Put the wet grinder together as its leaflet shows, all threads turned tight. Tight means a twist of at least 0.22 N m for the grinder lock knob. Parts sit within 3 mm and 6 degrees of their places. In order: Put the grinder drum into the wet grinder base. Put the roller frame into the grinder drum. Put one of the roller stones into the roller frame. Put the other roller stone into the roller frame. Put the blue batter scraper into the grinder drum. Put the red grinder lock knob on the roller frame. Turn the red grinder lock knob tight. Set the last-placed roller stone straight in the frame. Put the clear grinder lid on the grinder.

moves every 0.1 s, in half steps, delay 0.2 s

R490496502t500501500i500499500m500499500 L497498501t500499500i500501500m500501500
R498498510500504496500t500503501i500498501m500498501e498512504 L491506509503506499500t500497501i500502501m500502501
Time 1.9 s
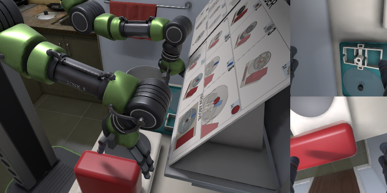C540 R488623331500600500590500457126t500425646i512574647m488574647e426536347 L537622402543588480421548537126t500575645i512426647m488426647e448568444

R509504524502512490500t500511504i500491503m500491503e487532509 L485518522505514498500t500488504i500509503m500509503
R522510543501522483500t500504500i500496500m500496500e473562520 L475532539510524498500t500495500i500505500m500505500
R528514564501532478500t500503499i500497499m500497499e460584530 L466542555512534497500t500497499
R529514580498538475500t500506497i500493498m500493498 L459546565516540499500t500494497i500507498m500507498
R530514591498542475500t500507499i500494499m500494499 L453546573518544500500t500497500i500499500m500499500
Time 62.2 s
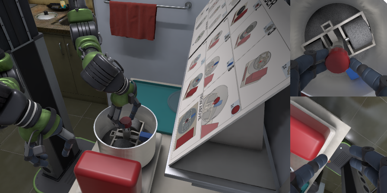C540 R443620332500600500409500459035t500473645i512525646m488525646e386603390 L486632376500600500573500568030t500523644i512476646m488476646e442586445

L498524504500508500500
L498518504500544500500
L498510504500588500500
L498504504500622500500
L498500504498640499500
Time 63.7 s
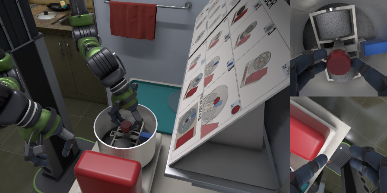C540 R443620332500600500409500459035t500473645i512525646m488525646e386603390 L485638377499600501595501470040t500529645i512472646m488472646e437595461

L502496501499354497500i500504501
L501496503501368498500t500496500i500504500m500504500
L501496503501446498500t500499500i500501500m500501500
L501496503501534498500t500493498i500505499m500505499
L498498504501600498500t500485495i500511497m500511497
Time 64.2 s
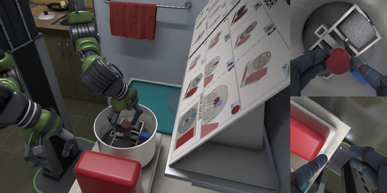C540 R443620332500600500409500459035t500473645i512525646m488525646e386603390 L486637376499600500583501556035t500527646i512474647m488474647e441588448

L497498505501632498500t500478491i500518494m500517494
L497498505501642498500t500480492
L497496505500646500500t500485495i500512496m500511497
L497496505498646499500t500495499i500504499m500503499
L499496506496632498500t500501500i500498500m500499500
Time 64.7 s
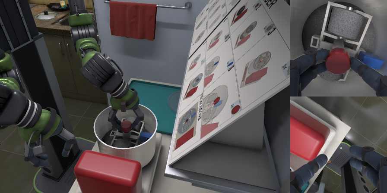C540 R443620332500600500409500459035t500473645i512525646m488525646e386603390 L486638376499600501597501477030t500525644i512476646m488477646e438595459

L499496506496556498500t500502500i500497500m500497500
L500498504496470498500t500502500i500495500m500496500
L499498502498402499500t500503500i500495500m500495500
L498498499499370497500
L501498498499358497500
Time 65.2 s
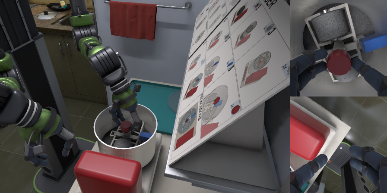C540 R443620332500600500409500459035t500473645i512525646m488525646e386603390 L486638377499600501588501453039t500529645i512472646m488473646e437596463

L501496498499354497500t500497500i500504500m500504500
L500496500501354498500t500496500
L501496503501368498500
L501496503501444498500t500496501i500504501m500504501
L500496504501532498500t500498500i500501500m500501500
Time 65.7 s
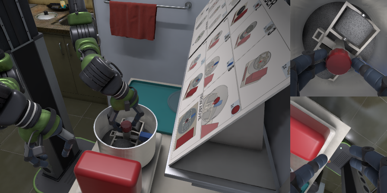C540 R443620332500600500409500459035t500473645i512525646m488525646e386603390 L485638376499600499588501548036t500528645i512474646m488475646e440589449

L498498504501602498500t500487496i500510497m500510497
L497498505500632500500t500476490i500519493m500518493
L500498504501642498500t500476490i500519494m500518494
L500496504498646499500t500483494i500512496m500513496
L497496505498648499500t500495499i500504499m500504499
